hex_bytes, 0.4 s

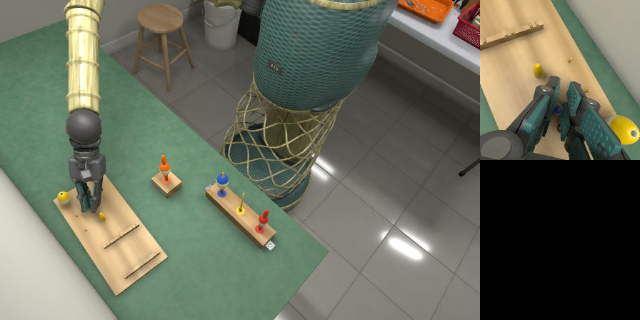R -315 891 419, -1 85 -52, -100 0 1, 13. Base. Camera 1735, 11 82 56, 99 -13 0

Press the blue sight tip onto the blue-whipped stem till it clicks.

90A75C60F7F380281AFFF800800800
